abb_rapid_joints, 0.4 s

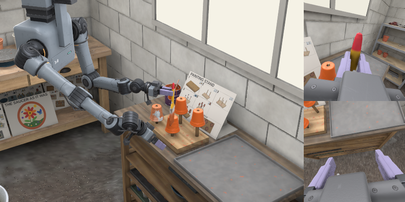R joints 57 1 48 46 -43 -88 -43, 734 -297 1176, 38 52 -76, 80 -59 0, 94. L joints 8 -1 -18 96 18 -15 -3, 668 137 1210, 100 -1 -2, -1 -100 1, 20. Torso joints 724. Base. Camera 1303 -1848 2300, -31 82 -48, 94 35 -1
T_ROB_R: MoveAbsJ [57.1,0.5,48.5,45.6,-43.0,-87.9,-43.5], vmax, fine, tool0;
T_ROB_R: g_MoveTo 94.0;
T_ROB_L: MoveAbsJ [8.2,-1.1,-18.4,96.2,18.2,-15.1,-2.6], vmax, fine, tool0;
T_ROB_L: g_MoveTo 20.2;
Set_torso [724.3];
Set_base [0.0,0.0,0.0];

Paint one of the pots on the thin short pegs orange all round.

T_ROB_R: MoveAbsJ [57.0,0.5,48.5,45.7,-43.0,-88.0,-43.5], vmax, fine, tool0;
T_ROB_L: MoveAbsJ [11.5,-3.9,-17.3,102.9,25.1,-26.9,-9.2], vmax, fine, tool0;
T_ROB_L: g_MoveTo 0.1;
Set_base [0.1,-0.1,0.0];
